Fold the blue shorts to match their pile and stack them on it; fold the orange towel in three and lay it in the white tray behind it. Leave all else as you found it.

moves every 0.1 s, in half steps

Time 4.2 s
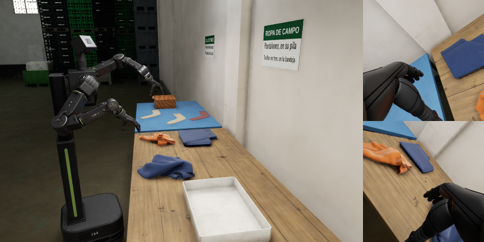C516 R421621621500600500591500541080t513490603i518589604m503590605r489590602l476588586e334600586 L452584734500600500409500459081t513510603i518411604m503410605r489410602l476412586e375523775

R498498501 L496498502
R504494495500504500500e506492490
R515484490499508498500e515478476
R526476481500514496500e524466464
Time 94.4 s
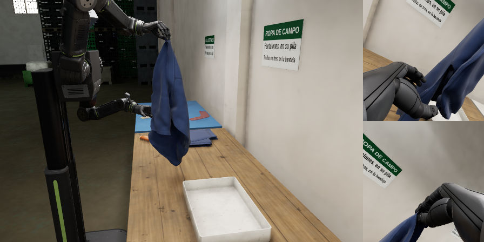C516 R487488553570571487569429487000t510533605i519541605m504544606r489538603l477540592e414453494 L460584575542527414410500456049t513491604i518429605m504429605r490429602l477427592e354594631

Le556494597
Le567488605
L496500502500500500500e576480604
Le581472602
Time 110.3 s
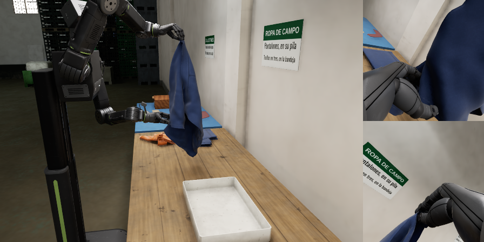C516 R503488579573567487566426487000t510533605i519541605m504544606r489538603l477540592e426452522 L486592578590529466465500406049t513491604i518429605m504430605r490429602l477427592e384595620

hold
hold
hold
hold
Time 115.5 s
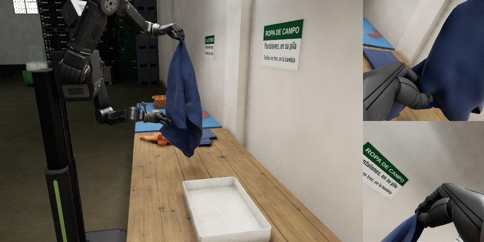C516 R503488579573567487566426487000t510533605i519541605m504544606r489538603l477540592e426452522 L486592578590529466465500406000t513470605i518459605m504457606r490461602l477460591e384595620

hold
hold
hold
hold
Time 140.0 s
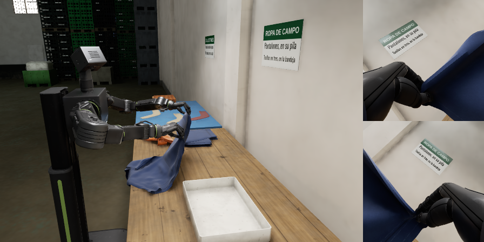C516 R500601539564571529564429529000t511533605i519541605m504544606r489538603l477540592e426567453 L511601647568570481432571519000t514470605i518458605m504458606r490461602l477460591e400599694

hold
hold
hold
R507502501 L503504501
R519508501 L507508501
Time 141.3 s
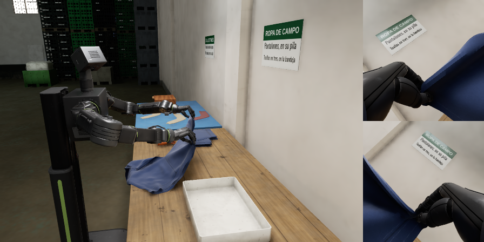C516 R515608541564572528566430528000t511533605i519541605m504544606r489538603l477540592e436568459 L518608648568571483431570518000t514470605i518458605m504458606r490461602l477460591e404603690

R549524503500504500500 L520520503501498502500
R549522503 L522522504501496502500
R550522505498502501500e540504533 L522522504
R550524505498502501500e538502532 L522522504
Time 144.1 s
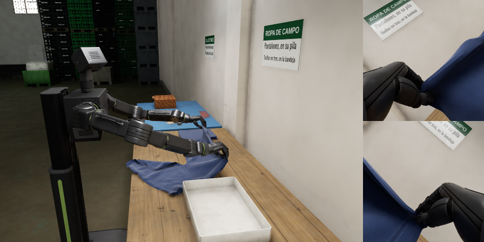C516 R554628544563574522570433524000t511533605i519541605m504544606r489538603l477540592e459578484 L537626651566574488427567514000t514470605i518458605m504458606r490461602l477460591e418608679

R497506499e504504507 L497506499e503502496
R497520499e503520505 L497522499e503518496
R497540499e503542505 L497540499e504536498
R498548501e502552504 L497550499e504548498
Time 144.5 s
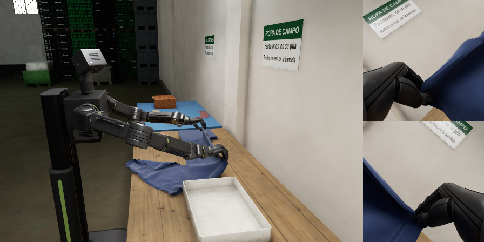C516 R554633544563574522570433524000t511533605i519541605m504544606r489538603l477540592e460580485 L537630651566574488427567514000t514470605i518458605m504458606r490461602l477460591e418610678

R498546501e502552504 L498546501e503548501
R497532499e502538504 L498532501e503534501
L496514500e503516501
hold
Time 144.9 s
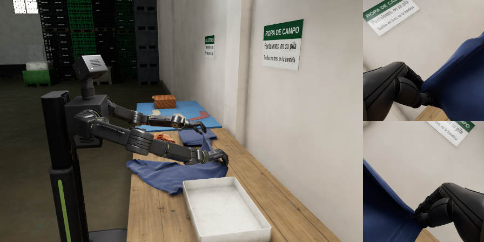C516 R554638544563574522570433524000t511533605i519541605m504544606r489538603l477540592e460587484 L537635651566574488427567514000t514470605i518458605m504458606r490461602l477460591e418617679

R497498499
hold
hold
hold
B505507500
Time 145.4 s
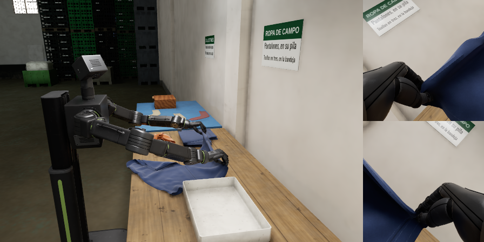C516 R554638544563574522570433524000t511533605i519541605m504544606r489538603l477540592e460587485 L537636651566574488427567514000t514470605i518458605m504458606r490461602l477460591e418617679

B514519500
B523530500
B528535501
B527534501
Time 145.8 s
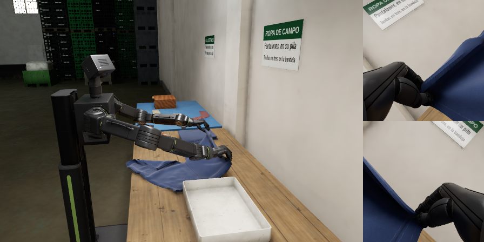C516 R562638560563574522570433525000t511533605i519541605m504544606r489538603l477540592e466587497 L545636666566574488427567513000t514470605i518458605m504458606r490461602l477460591e425617691

L497496499 B520526501
B509513500
hold
hold
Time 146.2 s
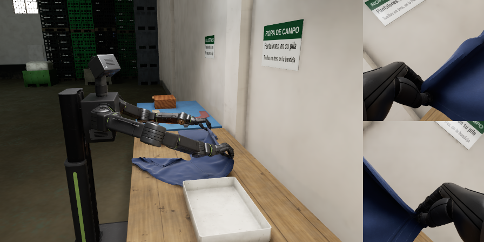C516 R564638564563574522570433524000t511533605i519541605m504544606r489538603l477540592e470587504 L547635671566574488427567514000t514470605i518458605m504458606r490461602l477460591e429617699

hold
hold
hold
hold
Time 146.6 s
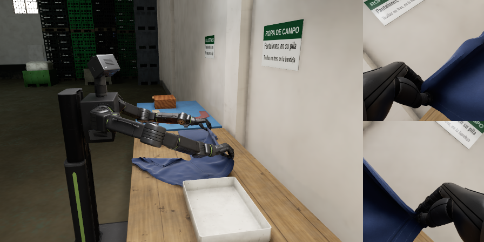C516 R565638565563574522570433525000t511533605i519541605m504544606r489538603l477540592e470587505 L547636671566574488427567513000t514470605i518458605m504458606r490461602l477460591e429617698

hold
hold
hold
hold
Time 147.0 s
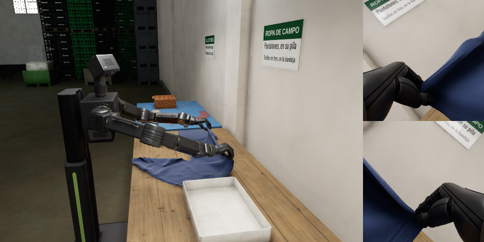C516 R565638564563574523570433525000t511533605i519541605m504544606r489538603l477540592e470587504 L547636671566574488427567514000t514470605i518458605m504458606r490461602l477460591e429617698

hold
hold
R502506499499500503500 L499498498
R509516500498500505500 L503498496
R514528501498500508500 L507498496501500502500
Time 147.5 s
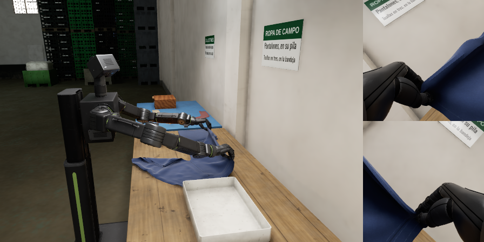C516 R566640564562576522571435525000t511533605i519541605m504544606r489538603l477540592e471588505 L547636670566574488427567514000t514470605i518458605m504458606r490461602l477460591e429617698

R518532504497500511500 L509498495
R520536503495500512500 L510498497
R520540503495500512500 L509498495499500503500
R522540502495500512500 L511498494
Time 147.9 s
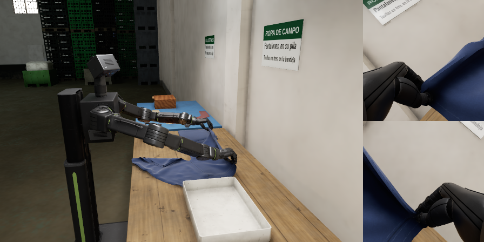C516 R569647565556580520576440527000t511533605i519541605m504544606r489538603l477540592e473590510 L550636670565575488426566514000t514470605i518458605m504458606r490461602l477460591e431616697

R522540502496500514500 L511498494
R522540502496500514500 L511498494501500502500
R520538503495502512500 L509498495
R517534502496502509500 L509496495501500502500
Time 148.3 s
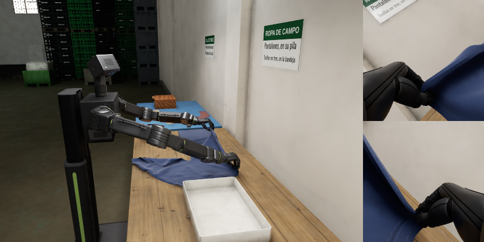C516 R573654566550585518580447528000t511533605i519541605m504544606r489538603l477540592e475594517 L552636669564576488425565514000t514470605i518458605m504458606r490461602l477460591e434615696

R514528501496500509500 L507498496
R509518500
hold
hold
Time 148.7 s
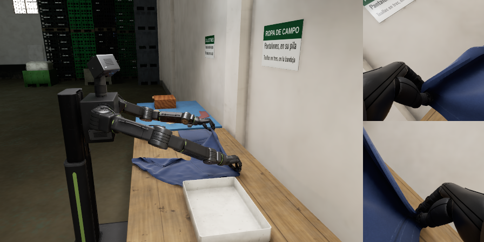C516 R575658566547587517582450529000t511533605i519541605m504544606r489538603l477540592e476596522 L553636669564576488425565514000t514470605i518458605m504458606r490461602l477460591e435614695

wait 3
Rt506532483i496482491m500490495r500501500l499500500
Rt504518492i498494497m499499498r499509501l499505501
Rt502494499i499513501m499514500r498521501l497520501
Rt502481500i500523500m500518500r499524500l500525500
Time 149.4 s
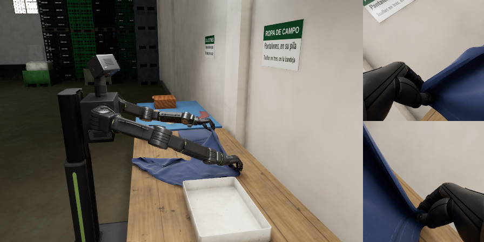C516 R575658565547587517582450529003t511533604i518547606m503550606r488551604l475551593e476596522 L553636669564576488425565514000t514470605i518458605m504458606r490461602l477460591e435614695

Rt502477500i499522499m501521499l501521499
Ri499516499m500512499r502507499
Rt500493499i499506499r501505499l501505499
Rt500499500i500501500m500501500
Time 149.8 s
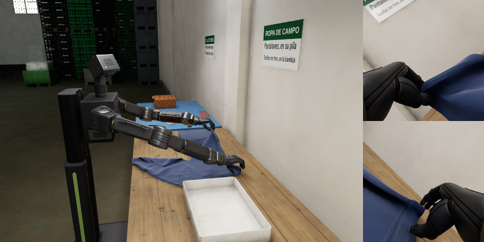C516 R575658565547587517582450529041t512512604i517566605m503566605r489564602l477567592e476596522 L553636669564576488425565514000t514470605i518458605m504458606r490461602l477460591e435614695

hold
hold
hold
hold
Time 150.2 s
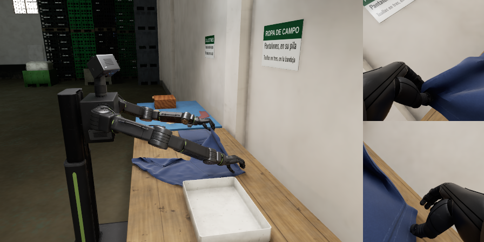C516 R575658565547587517582450529040t512513604i518566605m503566605r489566602l477568592e476596522 L553636669564576488425565514000t514470605i518458605m504458606r490461602l477460591e435614695

hold
hold
R497496504
hold
hold
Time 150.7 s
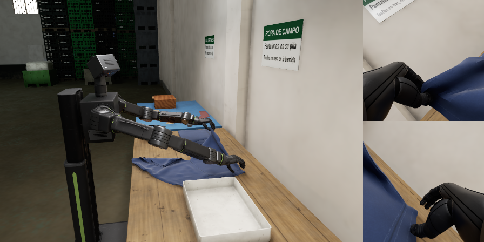C516 R575658566547587517582450529040t512513604i518566605m504566605r489566602l477568592e476596522 L553636669564576488425565514000t514470605i518458605m504458606r490461602l477460591e435614695

hold
hold
R497486495t500495500i500505500m500505500r500505500l500505500
R499474489498500501500t500493500i500507500m500507500r500507500l501506500
R500460484497500504500t500493500i500507500
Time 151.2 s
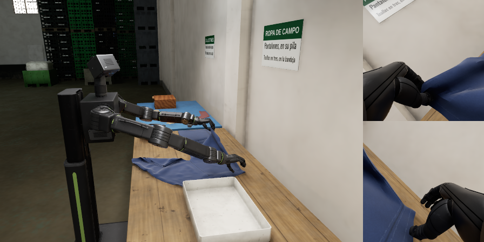C516 R575655565547587517582450529049t512508605i518571605m503571605r489571602l477573592e476595522 L553636669564576488425565514000t514470605i518458605m504458606r490461602l477460591e435614695

R500454482
R500448482498500505500
R498448483498500505500m500501500l500501500
R496444484498498505500
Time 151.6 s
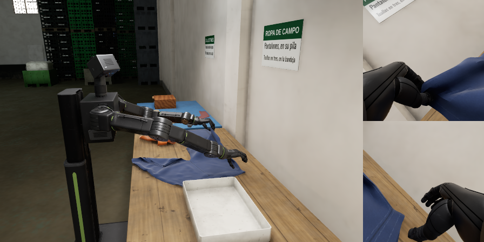C516 R576647562544588516583453530055t512505604i518573605m503573605r489573602l477575592e477586520 L553636669564576488425565514000t514470605i518458605m504458606r490461602l477460591e435614695

R489444483498498505500
R483444484
R477446483498498505500
R474450485
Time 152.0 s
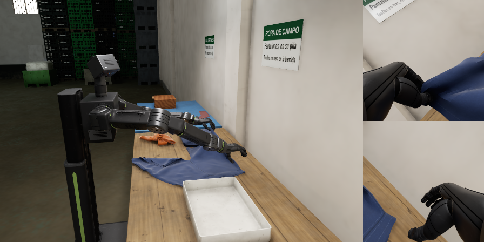C516 R573638559542589516584455531055t512505604i518573605m503573605r489573602l477575592e476575516 L553636669564576488425565514000t514470605i518458605m504458606r490461602l477460591e435614695

R469454485498496505500e490440490
R469458489e488446490
R472464490
R481476494499498503500
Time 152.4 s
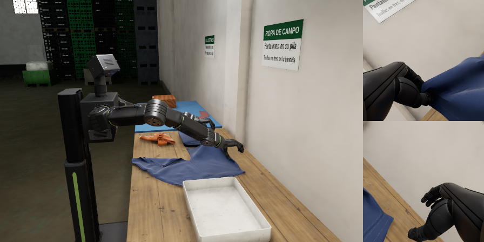C516 R568631557540590516584457533055t512505604i518573605m503573605r489573602l477575592e473565513 L553636669564576488425565514000t514470605i518458605m504458606r490461602l477460591e435614695

R489486497
hold
L497498499
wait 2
R496500502
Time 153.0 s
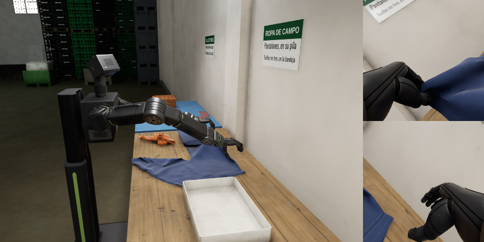C516 R568630557539591516584458533055t512505604i518573605m503573605r489573602l477575592e473563513 L553636669564576488425565514000t514470605i518458605m504458606r490461602l477460591e435614695

R494504506
R489514513503498501500
R481526524505496502500e502532490
R473536530508492502500e501550481
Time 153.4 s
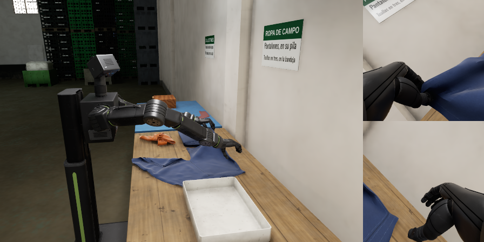C516 R566634560538591518584458533055t512505604i518573605m503573605r489573602l477575592e473565512 L553636669564576488425565514000t514470605i518458605m504458606r490461602l477460591e435614695

R467540536510492502500e497562472
R462540534510492502500e490570464
R458538532512492501500e487580459
R458530518511494499500e476586454
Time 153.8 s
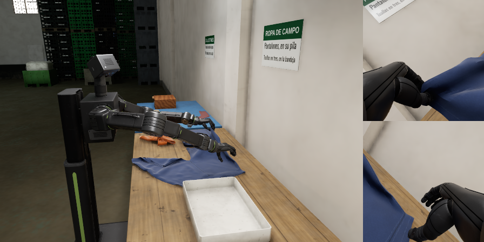C516 R560641566536590525583457535055t512505604i518573605m503573605r489573602l477575592e472576507 L553636669564576488425565514000t514470605i518458605m504458606r490461602l477460591e435614695

R462520500510496497500e468590449
R465508478505500493500e456586444
R470496452502502490500e445580439
R469488426497506490500e438574438
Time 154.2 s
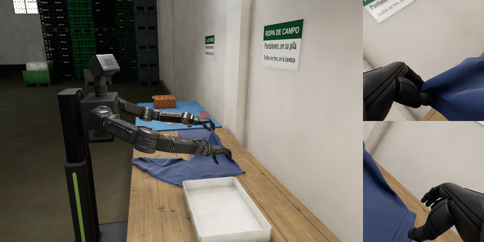C516 R554642562539588527582453534055t512505604i518573605m503573605r489573602l477575592e465590497 L553636669564576488425565514000t514470605i518458605m504458606r490461602l477460591e435614695

R466484402494508494500e427564435
R457486385492508502500e417550433
R442488379490506512500e413534435
R426486383490500519500e410518437
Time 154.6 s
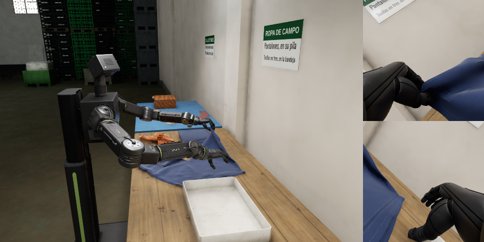C516 R547640542538590521584457532055t512505604i518573605m503573605r489573602l477575592e451599485 L553636668564576488425565514000t514470605i518458605m504458606r490461602l477460591e435614695

R412480399490492524500e412500441
R403470420489482522500e418490448
R400456445490472519500e426476455
R402446466490462515500e437468463
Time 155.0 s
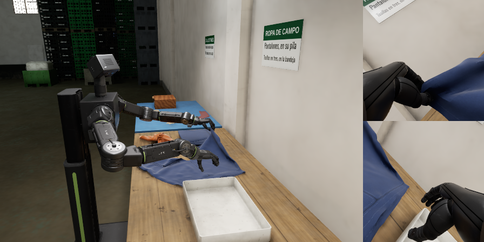C516 R530635528526595518585469543055t512505604i518573605m503573605r489573602l477575592e436598475 L553636668564576488425565514000t514470605i518458605m504458606r490461602l477460591e435614695

R409440483491458509500e448464471
R418440499491456505500e458462477
R428444509494458501500e472468486
R440450514496462500500
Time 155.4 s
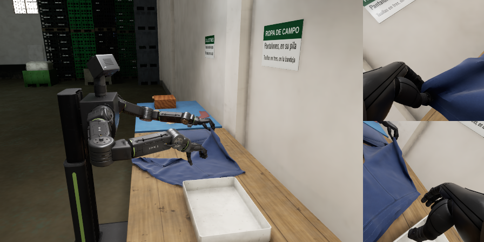C516 R517625528519596519572473564055t512505604i518573605m503573605r489573602l477575592e427590470 L553636668564576488425565514000t514470605i518458605m504458606r490461602l477460591e435614695

R452460516496468500500
R466472513497478499500
R480484509498486501500
hold
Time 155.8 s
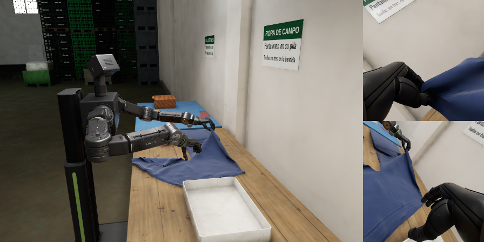C516 R512621530517597519563474573055t512505604i518573605m503573605r489573602l477575592e425586469 L553636668564576488425565514000t514470605i518458605m504458606r490461602l477460591e435614695

hold
hold
hold
hold
R488504516500496500500t500498500i500502500m500502500r500503500l499503499
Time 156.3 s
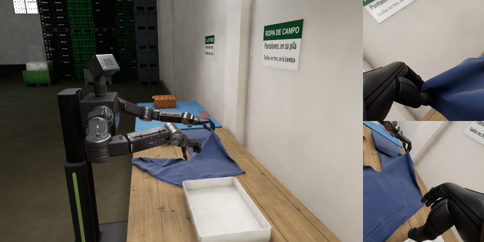C516 R511621530517597519563475574055t512505604i518573605m503573605r489573602l477575592e425586469 L553636668564576488425565514000t514470605i518458605m504458606r490461602l477460591e435614695

R478512530500492500500
R470518546498488501500i500502500m500502500
R465520553498486501500
R461522559498484501500
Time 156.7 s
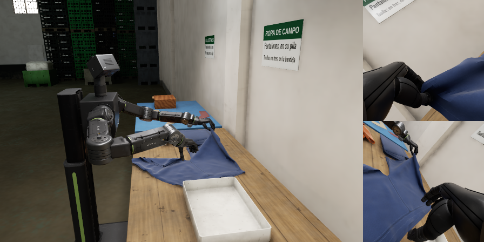C516 R507624537515597520557476578059t512504605i518575605m503575605r489576602l476578591e426588469 L553636668564576488425565514000t514470605i518458605m504458606r490461602l477460591e435614695

R460524562498482501500
R458526566498482501500
R457526568496480502500
R454528572496480502500
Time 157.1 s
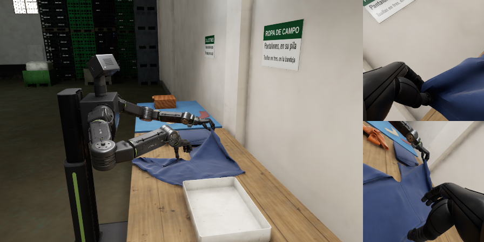C516 R500629548512597519549477584059t512504605i518575605m503575605r489576602l476578591e428595471 L553636668564576488425565514000t514470605i518458605m504458606r490461602l477460591e435614695

R454528575496478502500
R452530576498478501500
R454528575498478501500
R453528573498480501500
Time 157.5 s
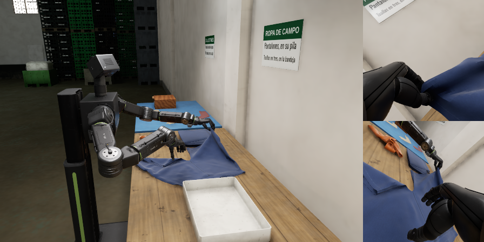C516 R492634561509598519538479590059t512504605i518575605m503575605r489576602l476578591e432604475 L553636668564576488425565514000t514470605i518458605m504458606r490461602l477460591e435614695

R454528572496480502500
R455528569496480502500
R459526567498482501500
R460524562498482501500
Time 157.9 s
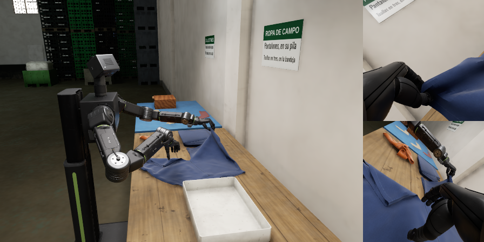C516 R485639573506598518528481594059t512504605i518575605m503575605r489576602l476578591e437612481 L553636669564576488425565514000t514470605i518458605m504458606r490461602l477460591e435614695

R461522559498484501500
R465520553498484501500
R471518547498486501500
R480512531
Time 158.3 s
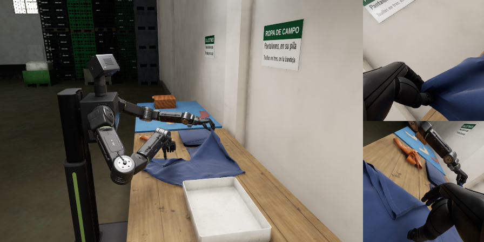C516 R479643581503598517519483597059t512504605i518575605m503575605r489576602l476578591e440619487 L553636669564576488425565514000t514470605i518458605m504458606r490461602l477460591e435614695

L497498499
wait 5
R498500501
hold
hold
R497508506497496499500t500501500i500499500r500496500l501496501
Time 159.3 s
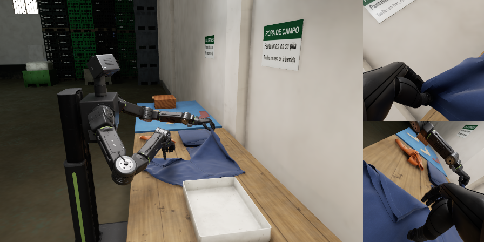C516 R479643583503598517518483597059t512504605i518575605m503575605r489576602l476578591e441620489 L553636668564576488425565514000t514470605i518458605m504458606r490461602l477460591e435614695

R493516513494494501500t500508500i500496500m500498500
R490526519489490501500t500502500i500497500r500498500l500497501
R488532520488488502500t500506500i500497500m500498500r500499500
R489536522487486500500t501514499i500492500m500495500
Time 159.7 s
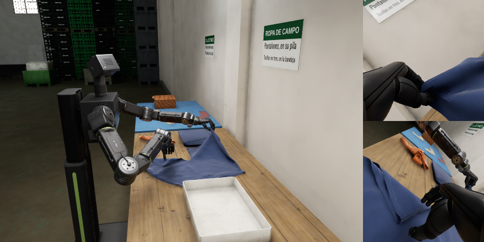C516 R478647585501599512513488598052t512508605i518572605m503574605r489573602l477574592e443623492 L553636668564576488425565514000t514470605i518458605m504458606r490461602l477460591e435614695

R491538521487486500500t500499500i500499500m500498500
R490540519487486500500i500501500
R491540516488488502500
R492540511489490501500
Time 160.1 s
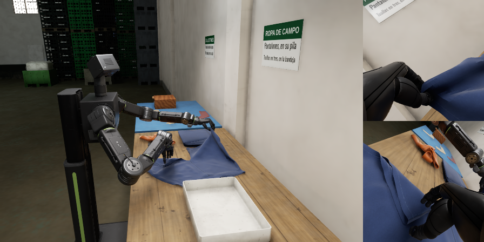C516 R476654588500600504505496600050t512508605i518571605m503571605r489572602l477574592e446626497 L553636669564576488425565514000t514470605i518458605m504458606r490461602l477460591e435614695

R492538511493494499500
R495536507495494498500
R494530506
R496520502497496499500
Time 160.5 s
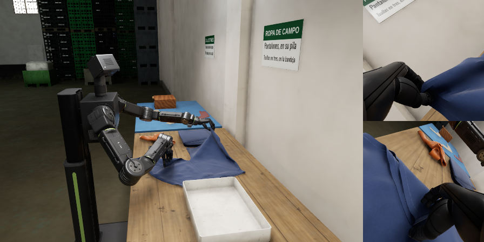C516 R475661590500600501502499600051t512507605i518571605m503571605r489572602l477574592e446628500 L553636669564576488425565514000t514470605i518458605m504458606r490461602l477460591e435614695

hold
R498502501
hold
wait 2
Rt500505500i500495500m500495500r500495500l500496500
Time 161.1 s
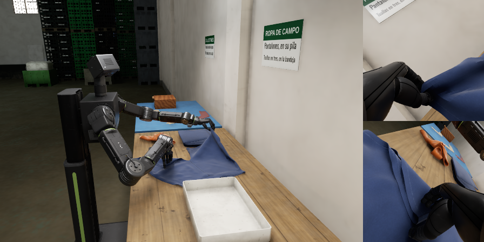C516 R475662590500600500501500600051t512507605i518571605m503571605r489572602l477574592e446628500 L553636669564576488425565514000t514470605i518458605m504458606r490461602l477460591e435614695

hold
Ri500495500m500495500r500495500l500496500
Rt500504500i500495500m500495500r500495500l500497500
Rt500504500i500495500m500495500r500495500l500496500
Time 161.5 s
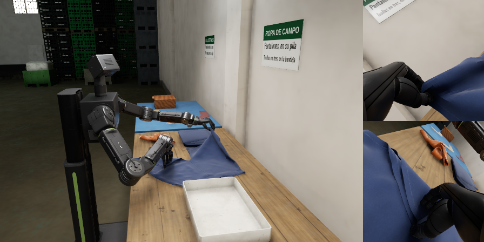C516 R475662590500600500501500600041t512512605i518566605m503566605r489567602l477569592e446628500 L553636669564576488425565514000t514470605i518458605m504458606r490461602l477460591e435614695

Rt500504500i500495500m500495500r500495500
Rt500504500i500495500m500495500r500495500l500497500
Rt500504500i500495500m500495500r500495500l500496500
Rt500504500i500495500m500495500r500495500
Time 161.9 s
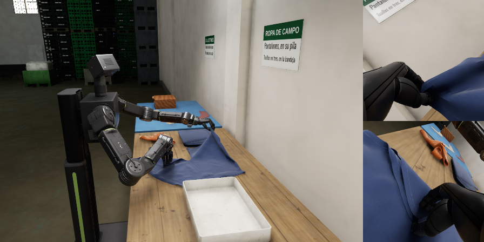C516 R475662590500600500501500600031t513516605i518560605m503560605r489561602l477565592e446628500 L553636669564576488425565514000t514470605i518458605m504458606r490461602l477460591e435614695

Rt500505500i500495500m500495500r500495500l500496500
Rt500505500i500495500m500495500r500495500l500496500
Rt500505500i500495500m500495500r500495500l500496500
Rt500505500i500495500m500495500r500495500l500495500
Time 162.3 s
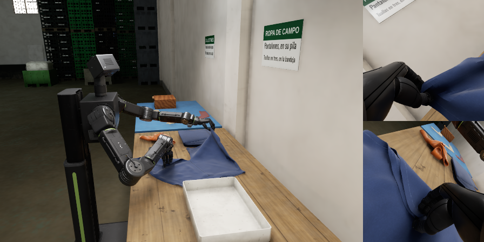C516 R475662590500600500501500600020t513521605i518554605m504554605r489555602l476560592e446628500 L553636669564576488425565514000t514470605i518458605m504458606r490461602l477460591e435614695

Rt500505500i500494500m500495500r500495500l500495500
Rt500505500i500494500m500495500r500495500l500494500
Rt500506500i500494500m500495500r500494500l500494500
Rt500506500i500494500m500494500r500494500l501494500
